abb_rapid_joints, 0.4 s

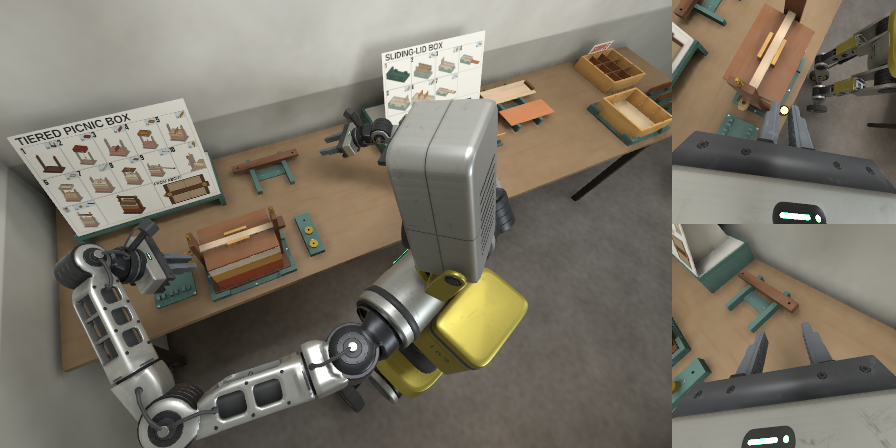R joints 41 52 -44 98 -117 43 1, 584 -220 126, 69 43 -58, 53 -85 0, 48. L joints 85 69 -67 80 -59 101 -76, 439 344 263, -5 -58 -81, -100 9 0, 13. Torso joints 419. Base. Camera 38 321 958, 32 -37 -87, -69 -72 6
T_ROB_R: MoveAbsJ [41.3,52.2,-43.6,98.3,-117.3,42.9,0.8], vmax, fine, tool0;
T_ROB_R: g_MoveTo 47.8;
T_ROB_L: MoveAbsJ [85.0,68.9,-67.4,80.1,-58.9,101.1,-75.7], vmax, fine, tool0;
T_ROB_L: g_MoveTo 13.5;
Set_torso [418.5];
Set_base [0.0,0.0,0.0];

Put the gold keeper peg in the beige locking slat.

T_ROB_L: MoveAbsJ [87.1,50.1,-70.5,53.0,-66.5,110.3,-96.4], vmax, fine, tool0;
T_ROB_L: g_MoveTo 0.4;
Set_base [-0.1,-0.1,0.0];
